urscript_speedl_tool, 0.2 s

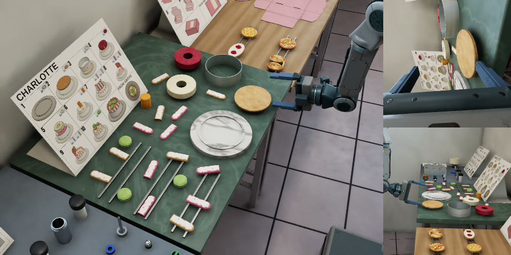R 272 986 1067, -90 20 38, 19 98 -8, 110. Base. Camera 1065, 0 74 67, 100 1 0

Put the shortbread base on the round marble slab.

speedl(in_tool([-0.002, 0.034, 0.044, 0.00, 0.00, 0.00]), a=5)
rq_move(0)
set_base([0.000, 0.000, 0.00])
